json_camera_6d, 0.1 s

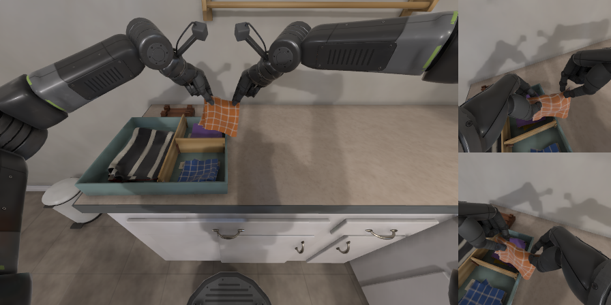R 19 -170 504, -48 63 61, 0 -69 72, 0, tips 15 40 123, 16 56 124, 7 46 62, -11 43 56, -22 42 51. L -61 -171 503, 44 65 62, 0 69 -72, 0, tips 18 -40 123, 17 -56 124, 7 -45 62, -10 -43 56, -22 -42 51. Base. Head 0 42. Camera 437, 0 -72 -69
{"right": {"position": [0.019, -0.170, 0.504], "rotation": [-0.876, -0.349, -0.332, 0.002, -0.692, 0.722], "gripper": 0.000, "thumb": [0.015, 0.040, 0.123], "index": [0.016, 0.056, 0.124], "middle": [0.007, 0.046, 0.062], "ring": [-0.011, 0.043, 0.056], "little": [-0.022, 0.042, 0.051]}, "left": {"position": [-0.061, -0.171, 0.503], "rotation": [0.897, -0.317, -0.308, -0.002, 0.694, -0.720], "gripper": 0.000, "thumb": [0.018, -0.040, 0.123], "index": [0.017, -0.056, 0.124], "middle": [0.007, -0.045, 0.062], "ring": [-0.010, -0.043, 0.056], "little": [-0.022, -0.042, 0.051]}, "base": [0.000, 0.000, 0.000], "head": [0.001, 0.733]}

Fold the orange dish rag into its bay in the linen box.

{"right": {"position": [0.019, -0.170, 0.505], "rotation": [-0.876, -0.350, -0.332, 0.002, -0.692, 0.722], "gripper": 0.000, "thumb": [0.016, 0.046, 0.121], "index": [0.017, 0.050, 0.122], "middle": [0.007, 0.045, 0.063], "ring": [-0.011, 0.043, 0.056], "little": [-0.022, 0.042, 0.051]}, "left": {"position": [-0.061, -0.171, 0.504], "rotation": [0.898, -0.316, -0.308, -0.003, 0.693, -0.720], "gripper": 0.000, "thumb": [0.017, -0.056, 0.116], "index": [0.019, -0.040, 0.117], "middle": [0.006, -0.045, 0.063], "ring": [-0.011, -0.043, 0.056], "little": [-0.022, -0.042, 0.051]}, "base": [0.000, 0.045, 0.000], "head": [0.001, 0.733]}
